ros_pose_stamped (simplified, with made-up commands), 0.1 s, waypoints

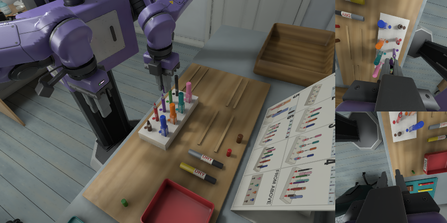R 375 -179 226, 0 0 -100, 98 20 0, 25. L 404 31 171, 1 0 -100, -97 -22 -1, 12. Base. Camera 773 -312 610, -49 46 -74, 74 67 -7
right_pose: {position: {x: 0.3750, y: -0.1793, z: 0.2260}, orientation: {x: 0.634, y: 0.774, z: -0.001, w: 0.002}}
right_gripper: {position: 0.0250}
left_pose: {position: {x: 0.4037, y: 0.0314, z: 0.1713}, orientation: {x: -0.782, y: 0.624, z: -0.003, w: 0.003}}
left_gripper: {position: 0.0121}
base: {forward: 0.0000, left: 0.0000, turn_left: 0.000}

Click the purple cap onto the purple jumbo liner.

right_pose: {position: {x: 0.3752, y: -0.1791, z: 0.2257}, orientation: {x: 0.638, y: 0.770, z: 0.000, w: 0.002}}
left_pose: {position: {x: 0.3939, y: 0.0272, z: 0.1691}, orientation: {x: -0.775, y: 0.632, z: -0.001, w: 0.001}}
left_gripper: {position: 0.0000}
base: {forward: 0.0001, left: 0.0000, turn_left: 0.000}
